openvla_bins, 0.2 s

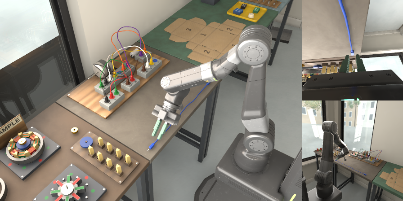R 26 148 1231, -40 91 12, 80 41 -44, 19. Base. Camera 1839, -3 -71 -71

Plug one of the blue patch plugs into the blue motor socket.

121 142 129 127 127 128 44 128 128 128
